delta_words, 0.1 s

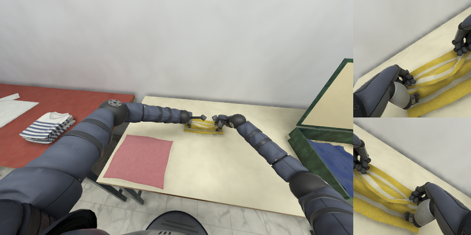R 268 597 509, -13 99 9, 14 -7 99, 32, tips 15 24 124, 21 71 125, 4 71 125, -12 67 121, -27 69 110. L 90 597 535, 15 99 7, -14 9 -99, 27, tips 16 -26 124, 21 -67 125, 4 -69 125, -13 -64 122, -28 -66 109. Base. Head 10 45. Camera 615, 0 71 71, 100 0 0

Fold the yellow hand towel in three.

R down 1 away 1 tipnear 1 open 3t500496501i500502501m500502501r500502501l500502500 L down 1 tipaway 0 open 3t499504501i500498500m499498500r500497500l499497500
